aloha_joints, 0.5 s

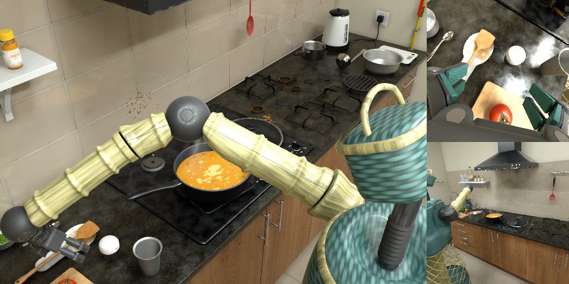R joints 116 3 46 71 -65 -88 -33, 862 -24 128, -4 -48 -88, -100 8 0, 112. Torso joints 630. Base. Camera 162 608 1098, 29 -76 -58, -94 -35 -1
[2.018, 0.051, 0.808, 1.236, -1.134, -1.534, -0.582, 1.00, 0.630, 0.000, 0.000, 0.000]

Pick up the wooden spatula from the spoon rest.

[1.783, -0.049, 0.932, 0.688, -1.009, -1.452, -0.667, 0.62, 0.630, 0.000, 0.000, 0.000]
